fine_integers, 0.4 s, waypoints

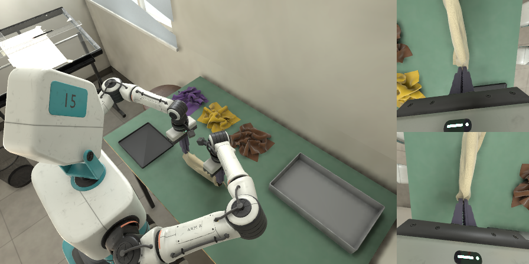R 457 -152 91, 0 0 -100, 100 1 0, 3. L 455 65 91, 1 0 -100, -100 0 -1, 3. Base. Camera 82 -532 1025, 40 52 -76, 74 -67 -7
45727,-15237,9135,22062,22330,-1,315,45496,6547,9097,-22229,22128,-73,251,0,0,0

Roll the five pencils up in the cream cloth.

45343,-15224,9387,22068,22335,-23,0,45144,6582,9379,-22245,22131,-51,0,-7,2,3
